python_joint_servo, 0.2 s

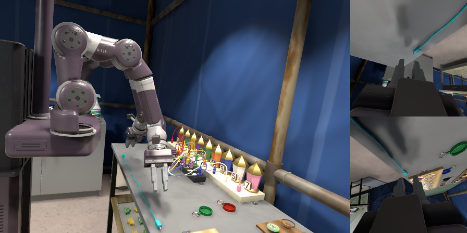R joints -6 -9 89 77 -57 48 -24, 324 -302 908, -5 -63 -77, 98 -18 8, 22. L joints -22 12 64 85 -40 50 -17, 325 201 904, -14 58 -80, -96 -28 -4, 22. Torso joints 744. Base. Camera 81 -902 1223, 40 91 -12, 91 -39 12
right.servo_j([-0.098, -0.151, 1.548, 1.344, -0.993, 0.837, -0.414])
right.gripper.move(0.022)
left.servo_j([-0.377, 0.211, 1.113, 1.480, -0.692, 0.874, -0.295])
left.gripper.move(0.022)
torso.move(0.744)
base.move(0.000, 0.000, 0.000)

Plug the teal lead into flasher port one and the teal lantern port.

right.servo_j([-0.045, -0.130, 1.636, 1.331, -1.183, 0.838, -0.386])
left.servo_j([-0.525, 0.291, 1.118, 1.511, -0.788, 0.889, -0.213])
torso.move(0.740)
